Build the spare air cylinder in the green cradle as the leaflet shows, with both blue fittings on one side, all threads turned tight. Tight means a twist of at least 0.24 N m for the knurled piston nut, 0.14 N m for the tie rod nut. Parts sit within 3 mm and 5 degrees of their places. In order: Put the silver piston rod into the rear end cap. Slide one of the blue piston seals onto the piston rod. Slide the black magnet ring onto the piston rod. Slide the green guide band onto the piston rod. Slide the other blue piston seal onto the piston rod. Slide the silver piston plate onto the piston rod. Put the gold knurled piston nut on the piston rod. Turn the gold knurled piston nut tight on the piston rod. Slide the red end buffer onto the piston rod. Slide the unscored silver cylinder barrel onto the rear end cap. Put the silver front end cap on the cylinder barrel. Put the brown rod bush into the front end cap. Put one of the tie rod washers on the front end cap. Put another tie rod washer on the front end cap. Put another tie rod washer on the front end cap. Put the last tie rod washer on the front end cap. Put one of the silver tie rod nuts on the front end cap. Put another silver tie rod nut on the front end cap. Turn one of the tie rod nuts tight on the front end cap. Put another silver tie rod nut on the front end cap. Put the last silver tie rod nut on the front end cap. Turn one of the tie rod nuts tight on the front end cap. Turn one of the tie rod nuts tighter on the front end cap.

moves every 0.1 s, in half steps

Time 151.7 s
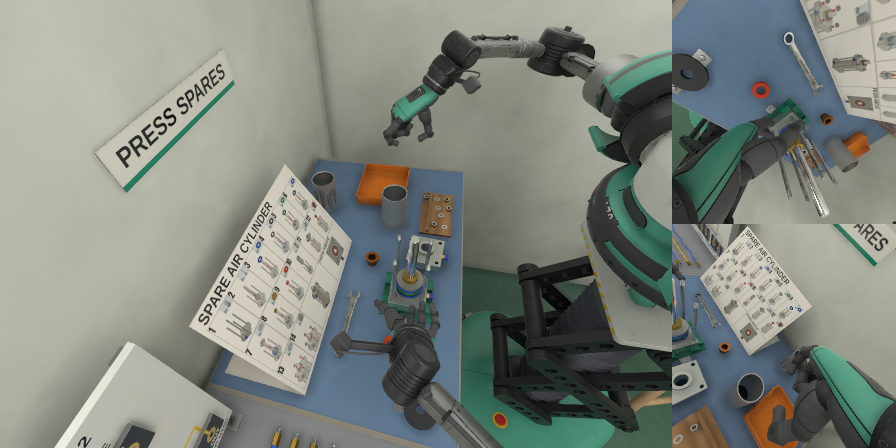C549 R532618416500600500401500484030t516516607i516578608m507544574r490540566l478539560e628591460 L521643327526505596502400505033t569413588i521365605m502366618r483389619l463423606e569609221

Lt490485487i505494494m502489492r501476488l496458483
Lt495499501i499507507m501505504r501497497l501491493
Lt496513510i492537524m500545520r501521512l501505504
Lt490528513i491570526m500588501r503569509l506537515
Lt478540508i495577513m502591464r506591475l514571497
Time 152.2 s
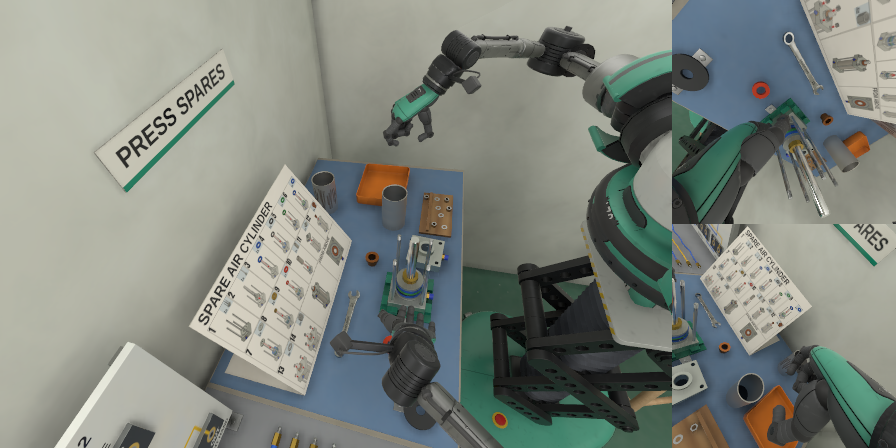C549 R532618416500600500401500484030t516516607i516578608m507544574r490540566l478539560e628591460 L521643327526505596502400505009t556406583i520383619m504380623r484376613l460386593e569609221

Lt470543496i499550501m503555454r506569450l516568467
Lt477528492i501523497m502516470r503526455l504539458
Lt486516494i500506499l505508473
Lt494506498m500501494r500500494l503500491
Lt498503499i500502499m500500495l502500497
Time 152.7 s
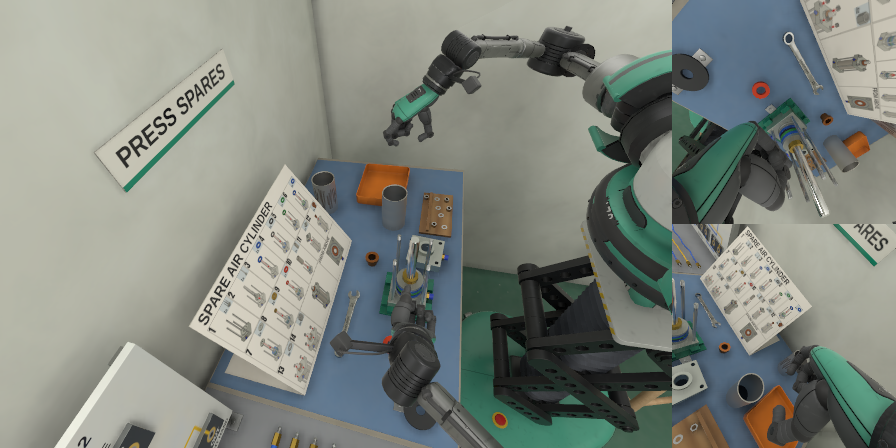C549 R532618416500600500401500484030t516516607i516578608m507544574r490540566l478539560e628591460 L521642327526505596502400505000t523454581i517448626m506457578r490460567l477461561e569609221

Rt513507503i500507502m499500506r500500501 Lt498502499i501504499
Rt538525502i501529507m498510532r500500516l501499504
Rt550545491i503552498m497553551r497526548l497508529 Lt499501500
Rt539560475i509552487m498597528r492577547l487543544
Rt508561467i508533484m500596493r493597515l479577523
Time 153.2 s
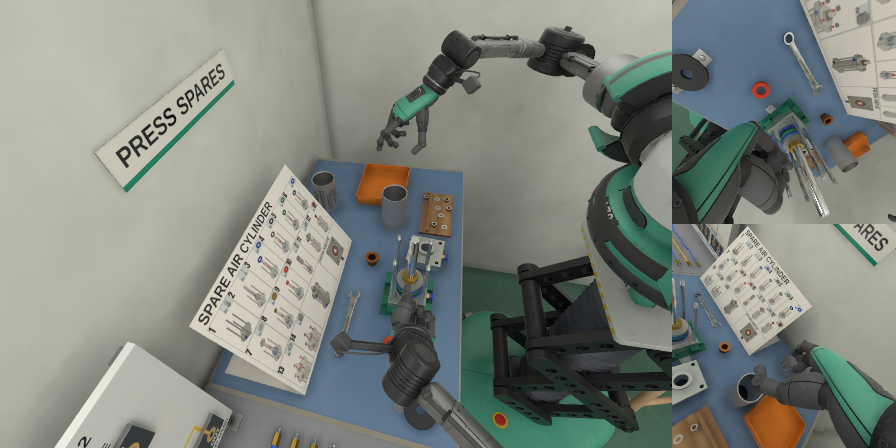C549 R532618416500600500401500484039t569559601i519629608m503596627r487567616l475548592e628591460 L521642327526505596502400505000t521456580i518452625m506456575r490460566l478461560e569609221

Rt487545473i507514489r496573486l482570498
Rt483524486l495542481
Rt490509495i502502498m500505494r500510491l502510493
R501500497t495503500i501501499r500506494l502506494 L503502501498500501500
R497504481500502504500t498500501 L504516503490500503500
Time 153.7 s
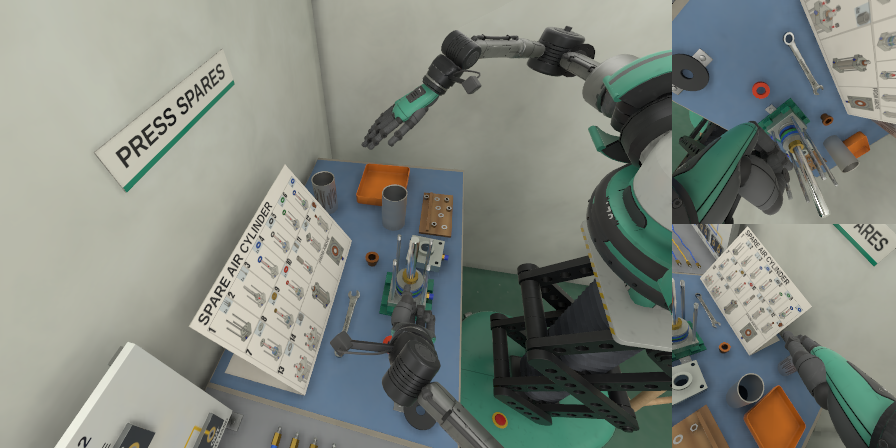C549 R532618416500600500401500484030t557604574i527643597m504653602r482642600l461620589e628591460 L521643327526506596502400506000t521456580i518452625m506456575r490460566l478461560e569609221

R494508461500506509500t499500501 L507532505478500504500
R489514438502512513500 L513550512466498508500
R485518420501516515500t500500499e455508491 L514562515461498511500
R483520408501516520500e441510485 L511556513464498509500
R481520404501516520500 L508538507474498506500
